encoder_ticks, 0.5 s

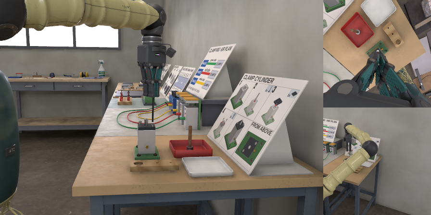R joints 128 26 76 93 -56 -93 -72, 693 2 214, -1 0 -100, -70 -71 1, 4. Torso joints 425. Camera 810 -923 315, -9 98 -16, 100 9 1
3506,2338,2914,3104,1416,992,1232,4,425

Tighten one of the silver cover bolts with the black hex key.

3428,2362,3021,3114,1353,926,580,0,425
